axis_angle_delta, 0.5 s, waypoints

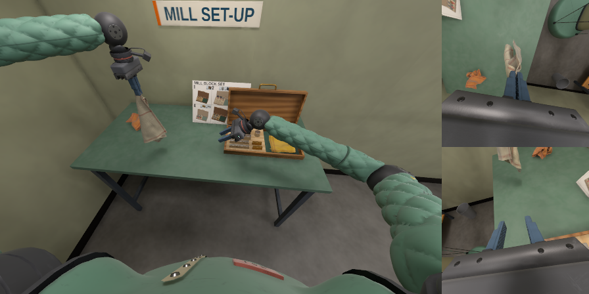R 689 32 1067, 7 80 -59, 100 -8 0, 41. L 720 389 1281, 0 0 -100, -100 10 0, 2. Base. Head 3 47. Camera 144 7 1585, 67 4 -74, 5 -100 0

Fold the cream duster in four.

right position: 1.1 3.3 -0.4; rotation: 0.99 -0.03 -0.11 9.1
left position: 0.0 -8.4 1.6; rotation: -0.90 0.21 -0.38 0.1; gripper: 0.0
base: 0.0 0.0 0.0
head: 0.2 -0.2
